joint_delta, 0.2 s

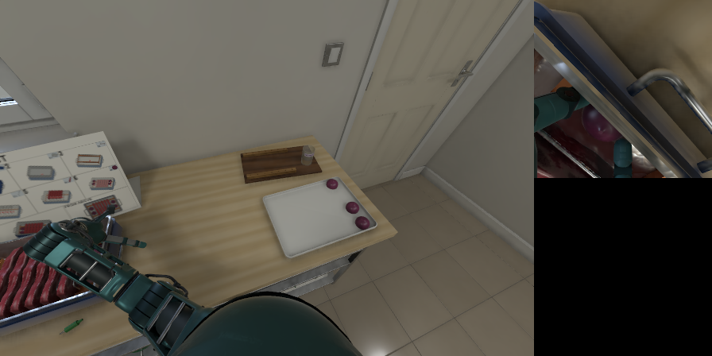R joints -65 41 79 -19 -77 -154, 362 518 30, 8 11 -99, -79 -60 -13, 113, tips 0 -38 153, 100 58 134, -35 20 153. Torso joints 545. Base. Head 0 47. Camera 110 0 639, 68 0 -73, 0 -100 0

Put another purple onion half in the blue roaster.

R500512513502476492499t500500500i499499499m500501500 B500500500
